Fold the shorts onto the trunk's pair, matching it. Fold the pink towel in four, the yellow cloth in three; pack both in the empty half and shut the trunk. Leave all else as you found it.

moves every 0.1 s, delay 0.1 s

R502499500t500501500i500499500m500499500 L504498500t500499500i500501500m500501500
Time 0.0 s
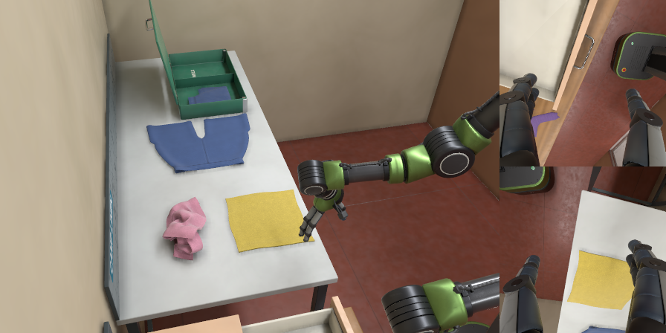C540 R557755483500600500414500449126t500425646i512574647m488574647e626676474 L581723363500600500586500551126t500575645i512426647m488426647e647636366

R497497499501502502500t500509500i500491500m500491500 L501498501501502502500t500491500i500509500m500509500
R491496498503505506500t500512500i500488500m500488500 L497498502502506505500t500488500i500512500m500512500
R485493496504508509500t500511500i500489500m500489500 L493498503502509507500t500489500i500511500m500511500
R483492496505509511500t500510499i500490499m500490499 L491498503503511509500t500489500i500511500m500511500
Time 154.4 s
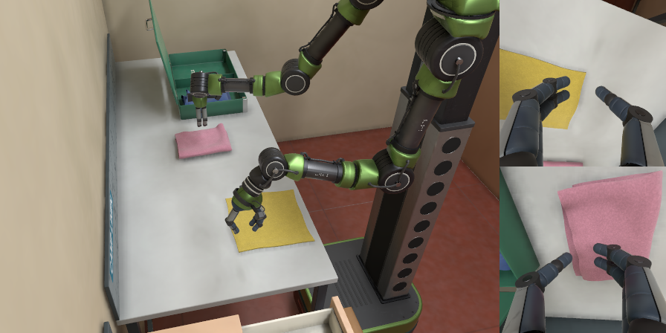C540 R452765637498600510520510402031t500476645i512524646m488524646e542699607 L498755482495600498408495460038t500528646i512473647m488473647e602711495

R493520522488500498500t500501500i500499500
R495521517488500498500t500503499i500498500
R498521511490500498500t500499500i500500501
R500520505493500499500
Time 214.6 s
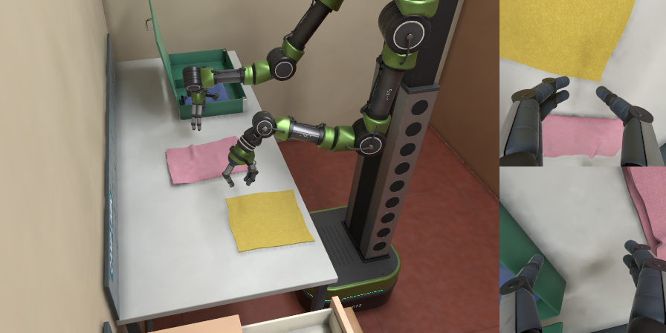C540 R450772652500600499484499401121t500431646i512569647m488569646e532708649 L493766544494600498408494462039t500529646i512472647m488472647e598721550

B499495500
B499495500
B500495500
B500495500
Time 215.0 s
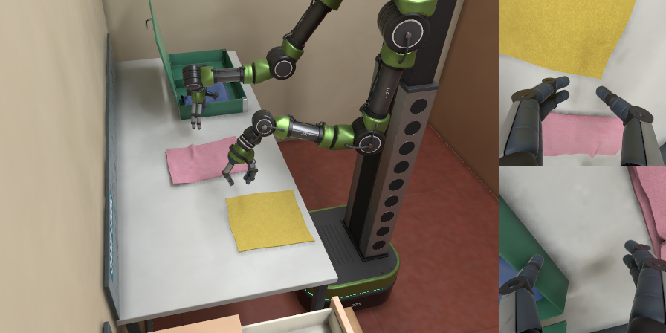C540 R449772654500600499484499401121t500431646i512569647m488569646e532708651 L492765546494600498408494462039t500529646i512472647m488472647e598721552

B500495500
B500495500
Rt500497499 B500494500
Rt500495498 B499494499
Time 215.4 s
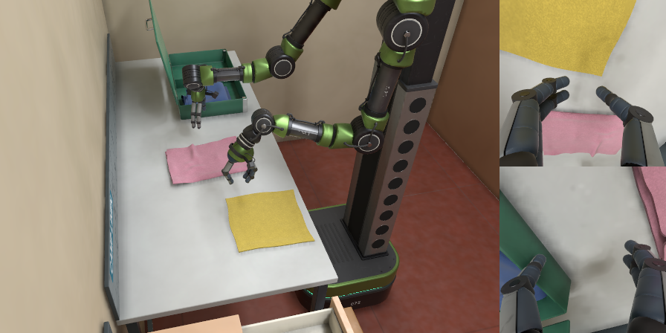C540 R449772655500600500484500401117t500434647i512569647m488569646e531708653 L492766548494600498408494462039t500529646i512472647m488472647e597721554

Rt500493497 B499494499
Rt500490496 B499494499
Rt500487496 B500494500
Rt500484495 B500494500
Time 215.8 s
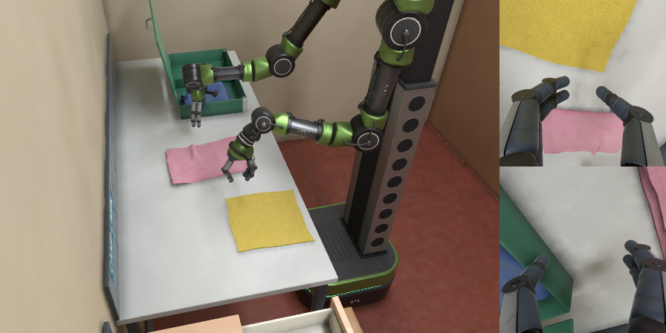C540 R449772657500600500483500401111t500440648i512569647m488569646e531708655 L492766550494600498408494462039t500529646i512472647m488472647e597721556

Rt500482494 B500494500
Rt500480494 B499494500
Rt500482494 B500495500
Rt500484494 B500495500
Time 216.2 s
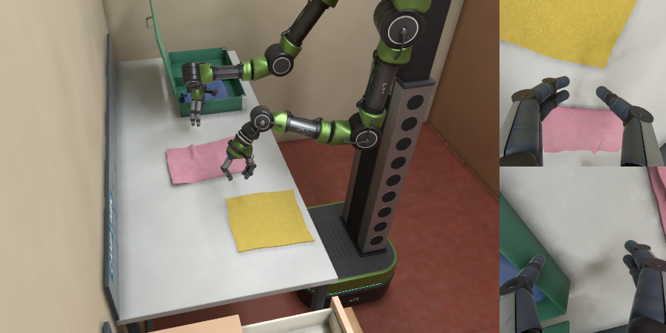C540 R448773660500600499484499401120t500432646i512569647m488569646e530708657 L491766553494600498408494462039t500529646i512472647m488472647e597721559

B500495500
B499495500
Rt500489495 B499495500
Rt500490495 B499495500
